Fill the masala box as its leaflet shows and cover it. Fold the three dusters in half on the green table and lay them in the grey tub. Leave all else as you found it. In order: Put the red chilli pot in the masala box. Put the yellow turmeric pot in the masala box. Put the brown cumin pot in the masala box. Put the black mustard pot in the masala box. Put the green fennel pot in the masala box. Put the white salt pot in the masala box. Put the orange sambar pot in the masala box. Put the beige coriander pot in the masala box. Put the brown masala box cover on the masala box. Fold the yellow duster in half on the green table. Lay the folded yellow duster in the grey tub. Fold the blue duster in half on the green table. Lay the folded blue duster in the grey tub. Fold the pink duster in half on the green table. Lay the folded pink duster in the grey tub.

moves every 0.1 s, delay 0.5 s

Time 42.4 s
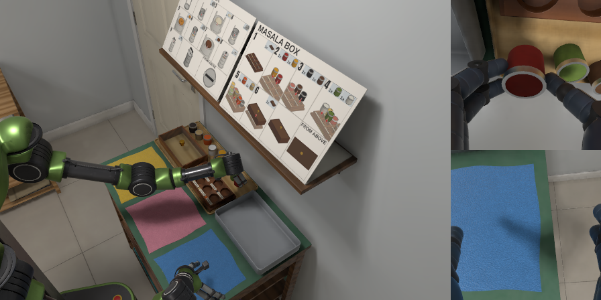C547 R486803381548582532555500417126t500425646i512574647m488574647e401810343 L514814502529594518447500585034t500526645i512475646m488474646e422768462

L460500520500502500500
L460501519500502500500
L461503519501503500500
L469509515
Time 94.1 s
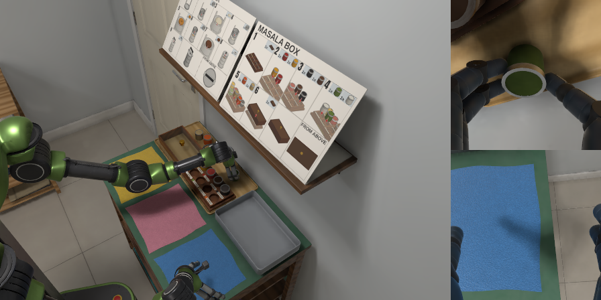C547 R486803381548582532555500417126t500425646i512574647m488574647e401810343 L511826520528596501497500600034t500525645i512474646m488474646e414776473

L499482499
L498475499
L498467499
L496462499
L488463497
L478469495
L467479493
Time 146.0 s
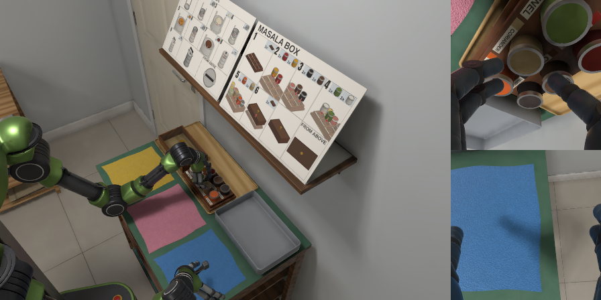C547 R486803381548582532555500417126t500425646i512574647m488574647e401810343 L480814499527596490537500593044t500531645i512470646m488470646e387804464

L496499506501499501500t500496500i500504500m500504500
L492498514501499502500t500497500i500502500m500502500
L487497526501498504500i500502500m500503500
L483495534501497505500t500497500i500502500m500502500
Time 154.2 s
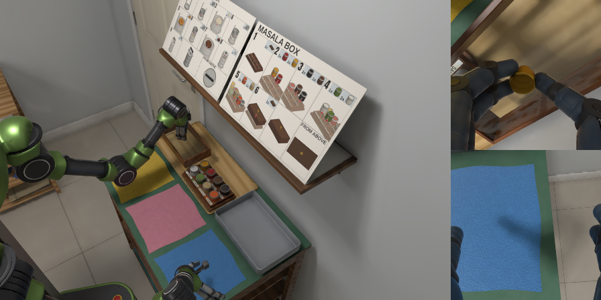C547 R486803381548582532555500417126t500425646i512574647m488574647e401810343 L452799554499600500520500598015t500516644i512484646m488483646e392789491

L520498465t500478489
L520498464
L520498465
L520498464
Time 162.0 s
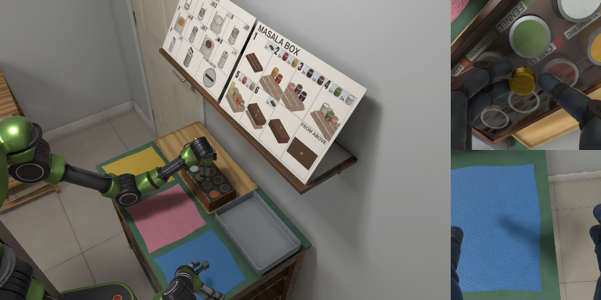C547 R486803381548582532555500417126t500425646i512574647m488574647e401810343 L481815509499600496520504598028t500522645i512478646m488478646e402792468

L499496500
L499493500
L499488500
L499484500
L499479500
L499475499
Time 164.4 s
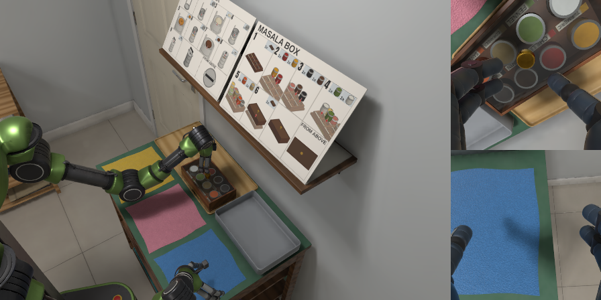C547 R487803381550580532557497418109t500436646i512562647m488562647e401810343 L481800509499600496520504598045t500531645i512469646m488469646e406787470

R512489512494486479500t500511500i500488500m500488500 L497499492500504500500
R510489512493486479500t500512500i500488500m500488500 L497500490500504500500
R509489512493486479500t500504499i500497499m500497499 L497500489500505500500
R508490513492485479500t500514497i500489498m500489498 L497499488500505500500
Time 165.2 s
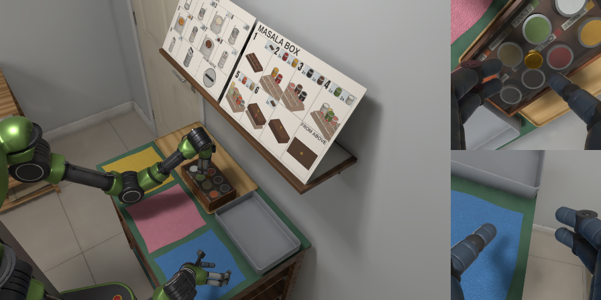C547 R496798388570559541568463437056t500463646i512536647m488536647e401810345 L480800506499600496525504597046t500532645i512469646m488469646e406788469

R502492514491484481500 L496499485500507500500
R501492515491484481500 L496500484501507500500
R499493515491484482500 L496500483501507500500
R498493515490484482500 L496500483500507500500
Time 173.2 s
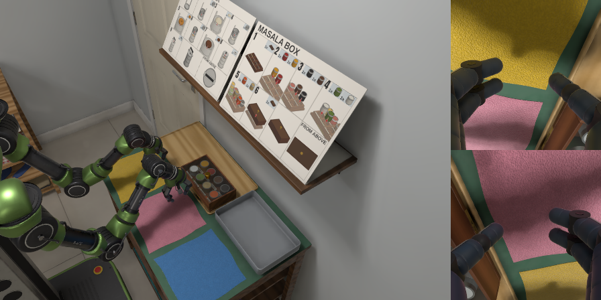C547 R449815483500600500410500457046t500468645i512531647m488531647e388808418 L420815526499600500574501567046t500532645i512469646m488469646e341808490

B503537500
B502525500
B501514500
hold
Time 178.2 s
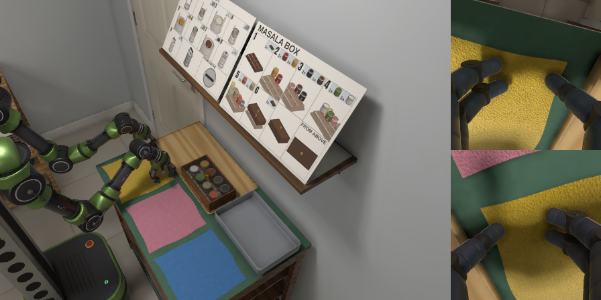C547 R428832518501600500410501457040t500470646i512528647m488526647e361812451 L400832562500600500575500566038t500527646i512468647m488476646e312812527

Rt500505499i500496499m500495499 Lt500500499m500505500
Rt500514496i500489497m500489496 Lm500506500
Rt500521493i500484495m500483494 Lm500505500
Rt500521493i500484495m500482494 Lm500505500
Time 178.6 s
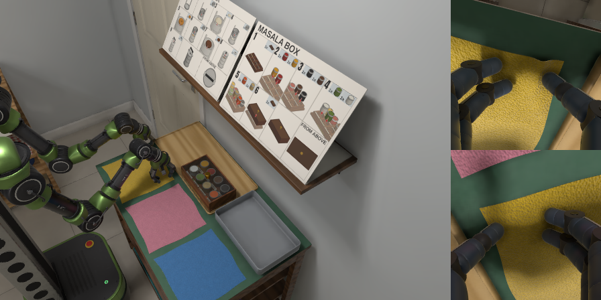C547 R428832518500600500410500457039t500469646i512526647m488523647e361812451 L400832562500600500575500566034t500525646i512468647m488480646e311812527

R500501500t500515495i500487496m500487496 Lm500506500
R500501500t500509498i500490498m500491498 Lm500503499
R500502500t500506499i500492499m500493499 Lt500492498i500506499m500507497
R500503500t500506498i500493498m500492498 L500502500t500484494i500513497m500513494
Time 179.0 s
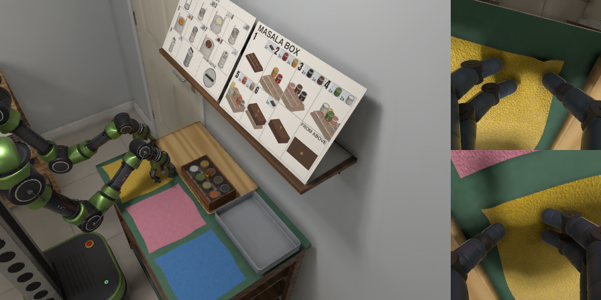C547 R428832518500600500410500457031t500474645i512522646m488521647e361812451 L400832562500600500575500566032t500526646i512469647m488485647e311812527

R500504500t500507498i500492498m500491498 Lt500479492i500518496m500516493
Rt500508497m500491497 Lt500484494i500517496m500513495
R500503499i500492498 Lt500489496i500511497m500510497
Rt500509496i500491497m500491496 L500501500i500507499
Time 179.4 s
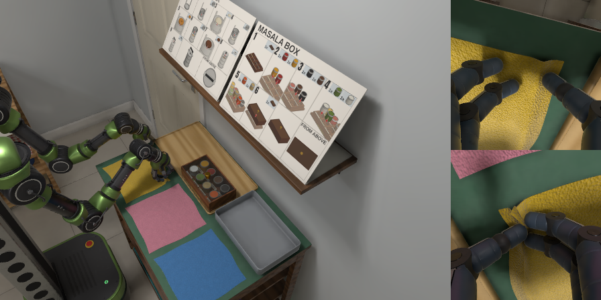C547 R428833518500600500410500457000t500493639i512507642m488504642e361812450 L400832561500600500575500566030t500525645i512469647m488487647e311812527

R500503499 L500502500t500489496i500505499m500512496
R500502499i500491497 L500503500i500505499m500513495
L500503500t500488496
Lt500488495i500505499
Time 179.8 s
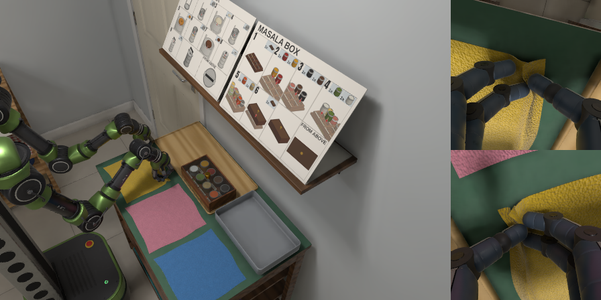C547 R428833518500600500410500457000t500493640i512506643m488503643e361812450 L400833562500600500575500566003t500510640i512484643m488497643e311812527

Rt500510496m500491496 Lt500487495m500514494
Lt500487494i500505499m500515494
Ri500491497m500490496
Rt500510495i500490496 L500502499
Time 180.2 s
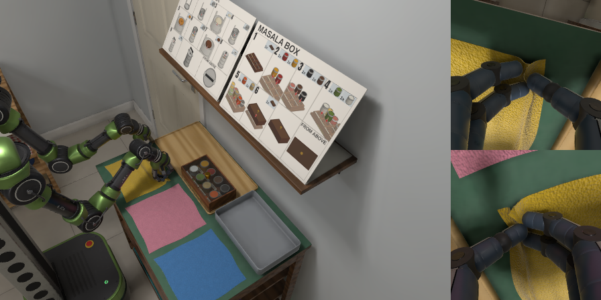C547 R428833518500600500410500457000t500493641i512505643m488502643e361812450 L400833562500600500575500566000t500510641i512488643m488497644e311812527

Rt500511495 Lm500516493
Rm500489495
Lt500486494i500504499
hold
Ri500489496
Lt500485493i500503499m500517493
L499502499i500503499
hold
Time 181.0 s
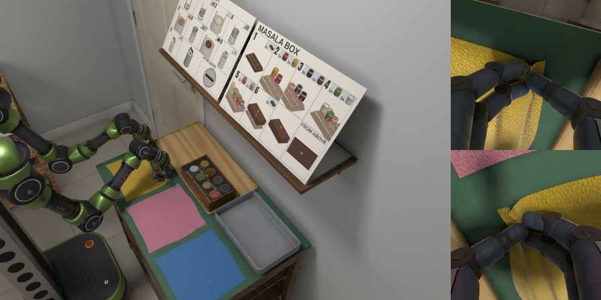C547 R428833518500600500410500457000t500493641i512505643m488502644e361812450 L400833562500600500575500566000t500509642i512492642m488497645e311812527

Li500503499
R500502499 Lm500518492
hold
hold
Rt500512494 Lt500484492
hold
L500502499
hold
hold
R501503500
hold
hold
R500503499
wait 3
R501503500t500509496i500492497m500492496 L500502500t500487494i500501500m500514493
Rt500497500i500505500m500506500 L501502500t500500499i500492502m500498498
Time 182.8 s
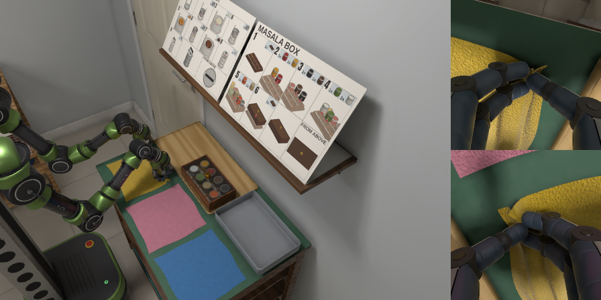C547 R428833518500600500409500457000t500493641i512504644m488502644e361812451 L400833562500600500575500566000t500509643i512494642m488498646e311812527

R502503501t500483503i500518502m500521502 L501502501t500515502i500482504m500481500
R503503501t500478504i500523503 L502502501t500520503i500479504m500479501
R502501501t500479504i500523503m500526503 L502501501t500521503m500473502
R501502500t500482503i500521502m500522502 L502502501t500518502i500487502m500477501
R502503501t500485502i500517501m500519501 L502502501t500514501i500490501m500481500
R502503501t500488501i500513501m500515500 L502502501t500510500i500492501m500486499
R502503501t500490501 L502502501t500508501i500492502m500491500
R502502501t500501500i500500501m500499500 L502502502t500497499i500501500m500502500
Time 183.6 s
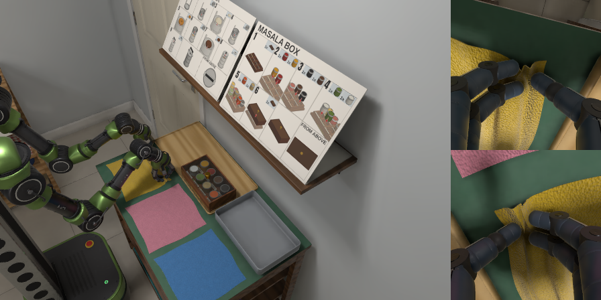C547 R429833519500600500410500457013t500483643i512515645m488513645e361812451 L401833562500600500575500566015t500517644i512482645m488487645e312812527

R502502501t500511498i500491499m500488499 L502501502t500486498i500508499m500513500
R503501502t500519495i500484498m500481498 L502501502t500478494i500515496m500520497
R503501502t500521493i500481496m500481496 L503501502t500479494i500517496m500519497
R503501502t500513496i500484497m500488498 Lt500488496i500513497
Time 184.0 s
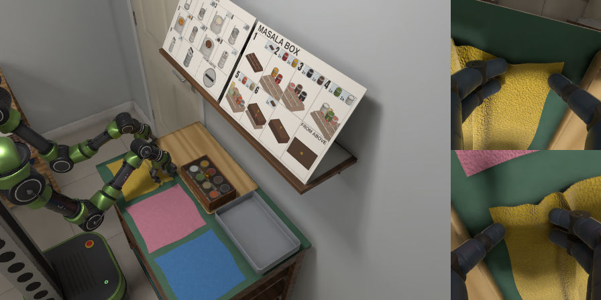C547 R429832519500600500410500457044t500470645i512532646m488532646e362812451 L401833562500600500575500566046t500532645i512473646m488466646e313811528

R502500501t500485504i500506502m500508502 L502499501t500497501i500505500m500505500
Rm500512504 L500499500t500503503i500500502m500500501
R500500499t500484505i500513504 Lt500505504m500498502
Rt500492502i500511503m500508502 Li500498502
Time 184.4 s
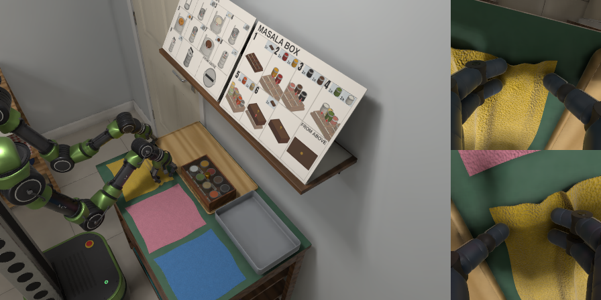C547 R430833519500600500410500457033t500478643i512530646m488526645e363811452 L402833563500600500575501566031t500522643i512477645m488472645e313811528

R499502499i500510502m500507501 Lt500503502
Rt500496501m500507501 Lt500503501m500498501
Ri500510501m500506501 Lt500503501i500498501
Rt500496501m500505501 Lm500498501
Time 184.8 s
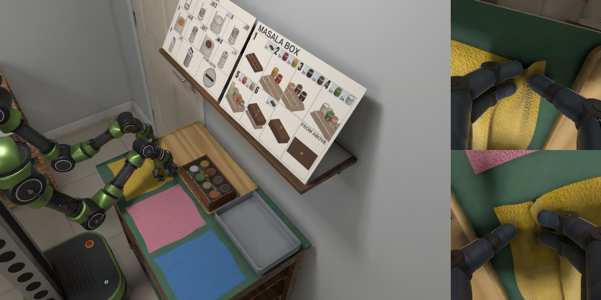C547 R431833520500600500410500457027t500478644i512522645m488522645e363811452 L403833564500600500575500566009t500512641i512488643m488483644e314811528

hold
Lt500503501i500498501
Ri500506502 Lm500498501
R499501499t500504501i500497501m500497501 L500500499i500497501
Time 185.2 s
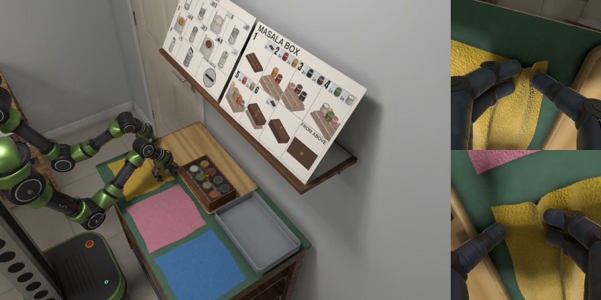C547 R431832520500600500410500457038t500472645i512526646m488527646e363811453 L403833564500600500575500566013t500515643i512487645m488482645e314811528

R499498499t500505500i500496500m500496500 L500497499t500504501i500495501m500497501
R499494499i500495500m500495500 L499492499t500506501i500493501
R498488499i500494499m500495499 L499487499t500506501i500493501m500497501
R495485497t500501500i500498500m500499500 L495484497
R488485492t500508498i500494499m500494499 L489485493
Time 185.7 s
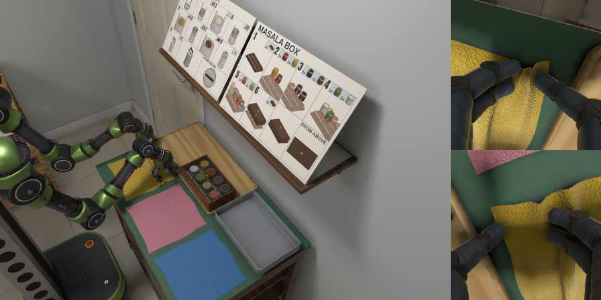C547 R431832520500600500410500457041t500471645i512530647m488529647e363811452 L403833564500600500575500566016t500517644i512486645m488482645e314811528

R482490488t500501500i500497500m500498500 L482490488
R478494484t500505498i500496499m500496499 L478494486
R476498483t500497500i500500501m500501500 L476498484
R475500482t500498500 L475499484
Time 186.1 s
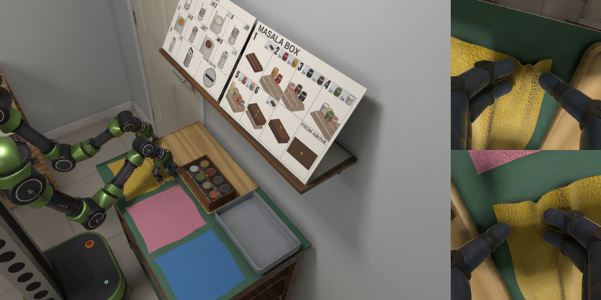C547 R431831520500600500410500457032t500476646i512525647m488524646e363811453 L403830563500600500575500566026t500522645i512480646m488479646e314810528

R475501482t500497501i500501500 L475500483
R475501482 L475501483
R478504485 L478504486
R483509489 L484509490
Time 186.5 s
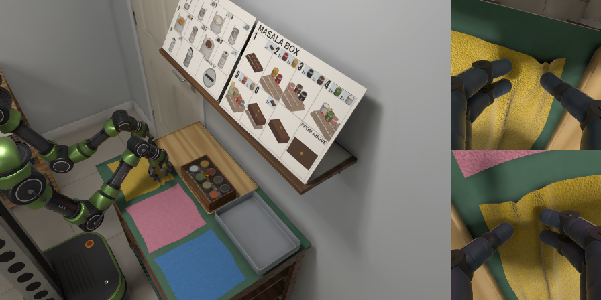C547 R426827517500600500410500457024t500480644i512521646m488521646e361812451 L398827560500600500575500566028t500523645i512478646m488479647e312811527

R489512493 L490512494
R495513496 L495513496
R498510498 L498510498
hold
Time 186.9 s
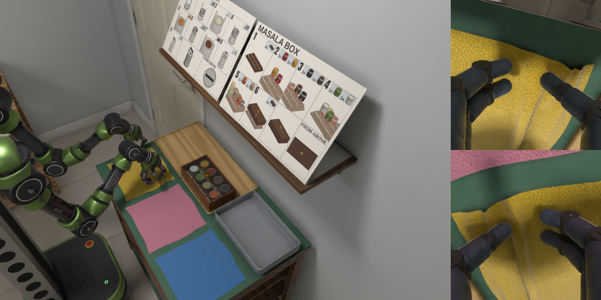C547 R418828511500600500410500457028t500477645i512522646m488522646e356814445 L391827555500600500575500566028t500523645i512478646m488479647e305814524

hold
hold
hold
hold
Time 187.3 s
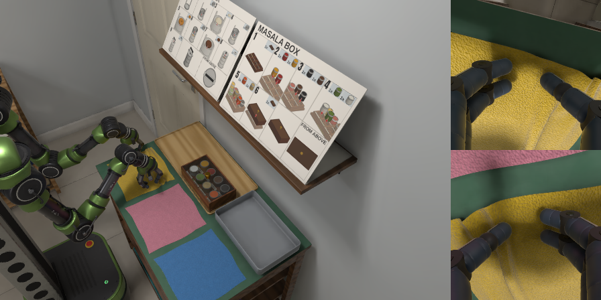C547 R415831509500600500410500457028t500477645i512522646m488522646e352816441 L388831553500600500575500566028t500523645i512478646m488479647e300815523

hold
R500500499
hold
Rt500500501
hold
Ri500500501
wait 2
R499501499
L499500500
R499502499 L499501500
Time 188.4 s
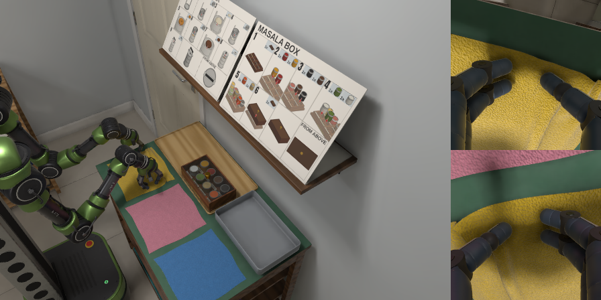C547 R415832509500600500410500457028t500477646i512522647m488522646e352816441 L387832553500600500575500566028t500523645i512478646m488479647e300816522

L499502500
Rt500500499i500500499
L499502499
Lt500500501
R500502499 Lm500499500
hold
Ri500500501
R499502499499500500500m500500501
hold
Rt500500501
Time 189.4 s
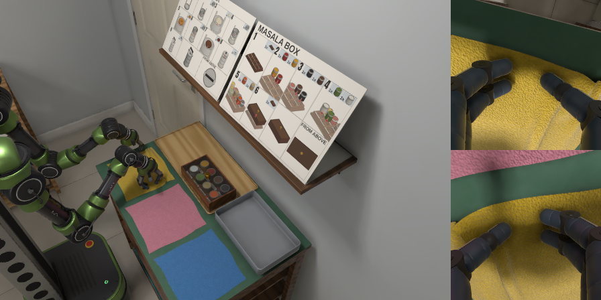C547 R415832509500600500410500457028t500477645i512522646m488522646e352816441 L387832553500600500575500566028t500523645i512478646m488478647e300816522

Rt500503501i500497501m500497501 Lt500495500i500503501m500504500
R500502499t500504500i500495500m500495500 Li500504500m500505500
Rt500505500 Lt500494500i500505500m500505500
Rt500506500i500494500m500494500 Lt500494500i500505500m500505500
Rt500506500i500494500m500494500 Lt500494500i500505500m500505500
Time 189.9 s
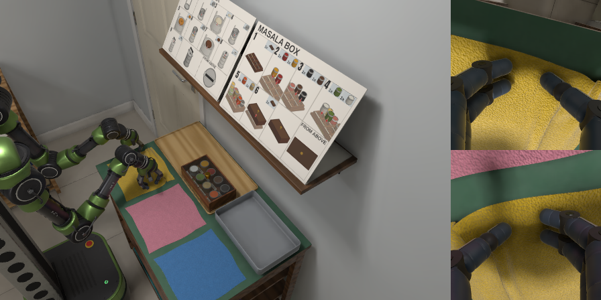C547 R415832509500600500410500457028t500477645i512522646m488521646e352816441 L387832553501600500575500566028t500523646i512478646m488478647e299816522

Rt500506500i500495500m500498500 Lt500494500i500501500m500505500
Rt500506499i500494499 Lt500494500m500505500
Rt500506500i500494500m500499499 Lt500494500m500505500
Rt500506500i500494500 L500502500t500494500i500501500m500505500
R500502499t500506500i500495500 Lt500493499m500505500
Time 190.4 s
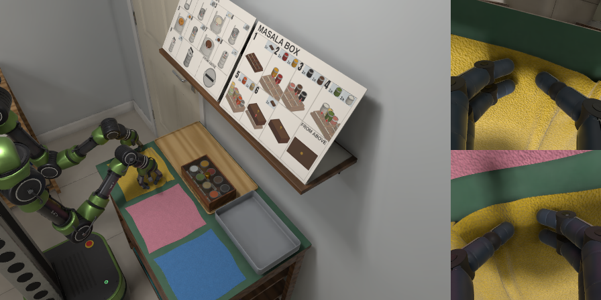C547 R415832509500600500410500457022t500480646i512518647m488520647e352816441 L387832553500600500575500566019t500518646i512480647m488483647e300816522

Rt500501500i500494500 Lt500495499m500505500
Ri500494500 Lt500498499m500506500
Rt500499499i500494500 Lm500506500
R498503499t500503499i500498499 Lm500506499
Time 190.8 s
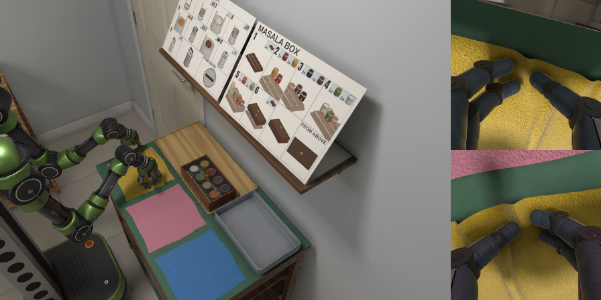C547 R415832509500600500410500457013t500486646i512512647m488521647e352816441 L387832553500600500575500566011t500512646i512479647m488488647e300815522

Rt500511496i500493497m500493498 Lt500490496i500506498m500506497
Rt500518492i500488494m500487496 Lt500483492i500512496m500511494
Rt500521489i500484492m500484494 Lt500478488i500516494m500516491
Rm500488495
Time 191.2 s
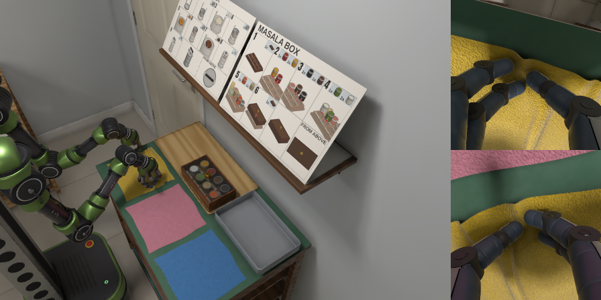C547 R415832509501600500410500457008t500488646i512506647m488519647e352816441 L388832553500600500575500566005t500509646i512480647m488494647e300816522

R500503499i500483492 L500501500501500500500
Rm500492497 L500502500
hold
R500502499
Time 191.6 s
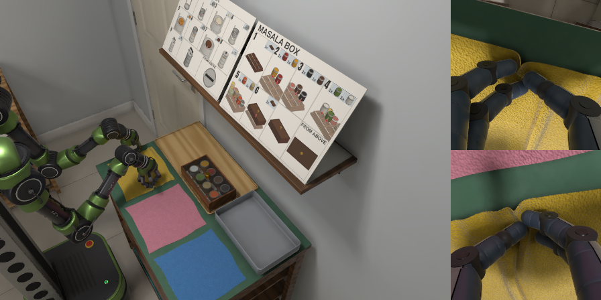C547 R415832509500600499410500457000t500494644i512504647m488514645e352816441 L387832553500600500575500566000t500504644i512485645m488496646e300816522

hold
hold
R500503499 L499503500
hold
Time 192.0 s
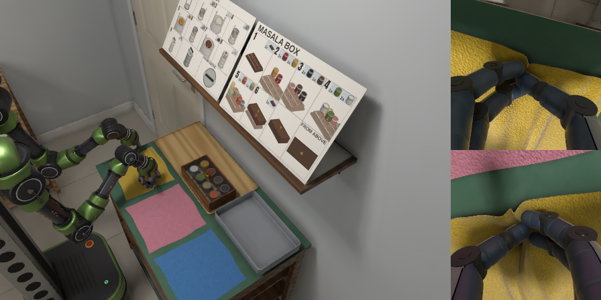C547 R415832509500600499410500457000t500496643i512504646m488509644e352816441 L387833553500600500575500566000t500499642i512489644m488498646e299816522

L499502500
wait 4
R500500499 L499500500
R499497499 L499497500
R499493499 L499492499
R498488499 L498488499
R497485499t500516492 L497484498t500487493
R497484498 L497484498
R498486498 L498485498
R498488499i500485492m500492497 L499489499
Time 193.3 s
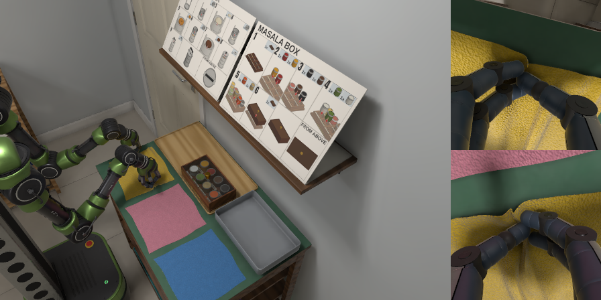C547 R415832509500600499410500457000t500496643i512503646m488509644e352816441 L387833553500600500575500566000t500499642i512490644m488498646e299816522

L499493499
hold
R499498499
Rt500514492
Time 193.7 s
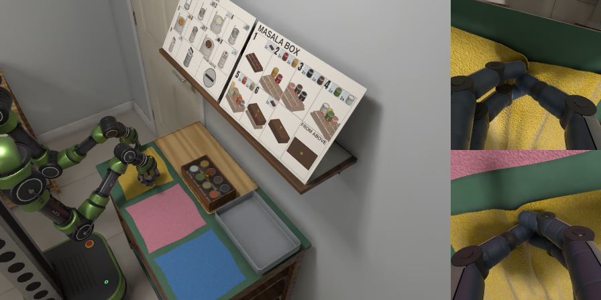C547 R415829508500600499410500457000t500499642i512501646m488508644e353816442 L387829553500600500575500566000t500498642i512491643m488498646e301815523

hold
hold
hold
hold
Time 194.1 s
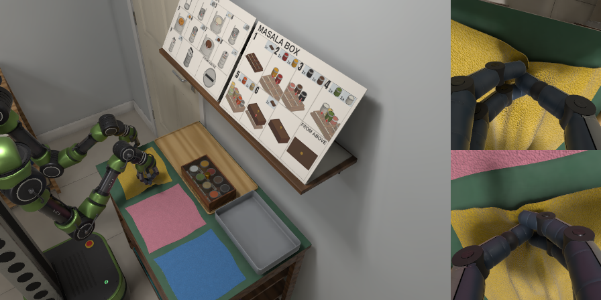C547 R414826508500600499410500457000t500499642i512501646m488508644e353815443 L387826553500600500575500566000t500498642i512491643m488498646e302815523

R498496499 L497496498
R495492497501500499500 L494491497500500499500
R492485495 L490485494501500498500
R489481493502500498500 L488480492
R487478492502500498500 L486477491502500498500
R486476491502500497500 L485476491501500498500
R486476491502500497500 L485476491502500497500
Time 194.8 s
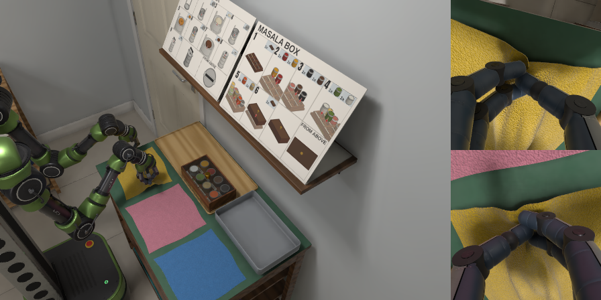C547 R414825508500600499410500457000t500499642i512501646m488508644e353815443 L386825552500600500575500566000t500498642i512491643m488498646e302815523

R486475491502500498500 L485475490502500497500
R487475491502500498500 L485475490502501497500
R487475491502500497500 L486474491502501497500
R488474492502500497500 L487474492502500497500
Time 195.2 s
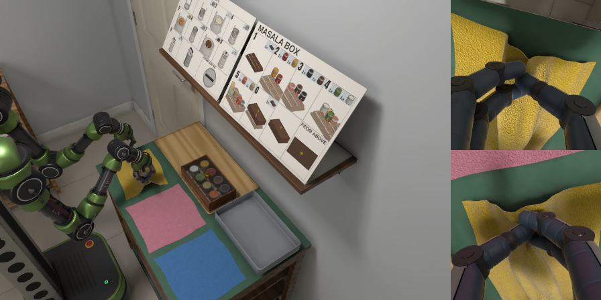C547 R411820506502600502410503457000t500499642i512501646m488508644e353816442 L383820550502600502575497566000t500498642i512491643m488498646e301815522

R488474492502500497500 L488474492502500497500
R489475493502500497500t500513493m500491496 L488475492501500497500t500493496i500503499m500510495
R490477493 L490477493501500497500t500499499i500498501m500505498
R491481494501500498500 L491481495501500498500t500505502i500493503m500500501
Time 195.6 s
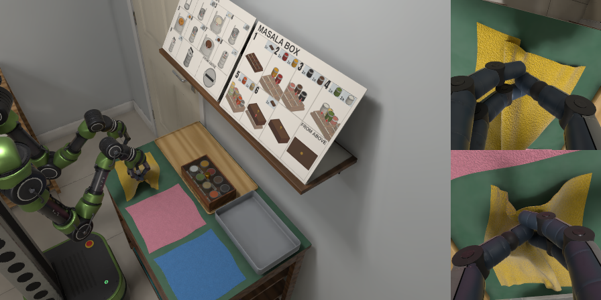C547 R407812503505600504410506458000t500499642i512501646m488508644e352816442 L379812547506600504575493566000t500498642i512491643m488498646e300816521

R492484496501500498500 L493484496501500498500
R494487497 L494487496501500499500
R496490498501500499500i500484492 L495490497501500499500m500500499
R497493498t500513493
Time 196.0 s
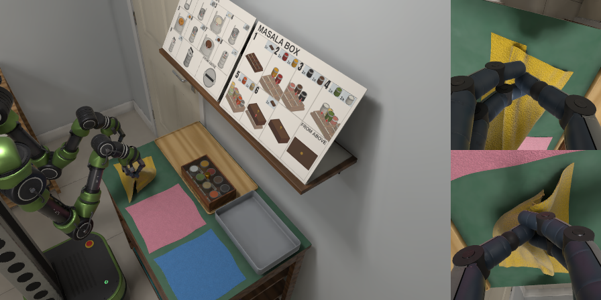C547 R404804501509599506410511458000t500500642i512501646m488508644e352816443 L375804545509599506575489565000t500498642i512491643m488497646e301815521

Lt500502500
Ri500487492
L499499499
hold
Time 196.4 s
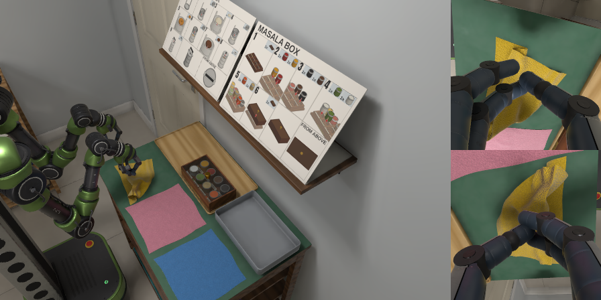C547 R402799500511599507410513458000t500500642i512501646m488507643e352815445 L373799544511599507575487565000t500502643i512485646m488497647e302815521

Rt500509495i500489494m500495498
Rt500503498i500494497m500500501 Lt500505502i500503500m500497501
Rt500497501i500499499m500505502 Li500504500
Rt500495502i500501500m500506502
Li500504501
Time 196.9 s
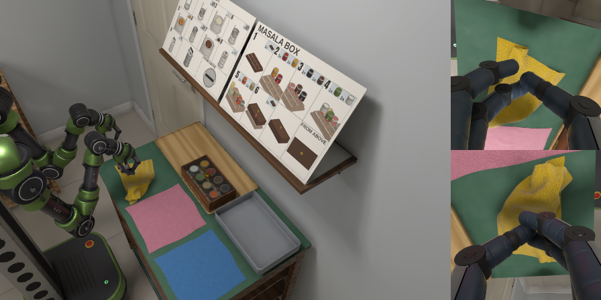C547 R401798500511599508410513458000t500501642i512502646m488507643e353815445 L373798543512599507575487565000t500503643i512485646m488497646e303815521

Lt500502501m500497501
R499502499t500494502i500504501m500503501 L500502499t500513500i500494500m500486500
R498506498499500501500t500481503i500517502m500512501 L501506499499500501500t500521501i500484500m500478500
R496512497499500502500t500473502i500530501m500520501 L503512497499500502500t500527500i500476500m500476500
R495517495498500503500t500471500i500524500m500520500 L505517496498500503500m500480500
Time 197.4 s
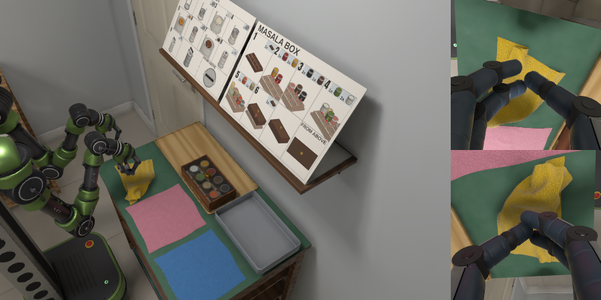C547 R401798500511599508410513458000t500498643i512503646m488511645e353815445 L373798543512599507575487565000t500507645i512488646m488494647e303815520

R494521494498500503500i500520499 L506522495498500503500
R494523494498500503500i500510499 L507524495498500503500
R494525494498500503500 L507524495498500503500t500501500m500498499
R494525494498500503500 L507524494498500504500
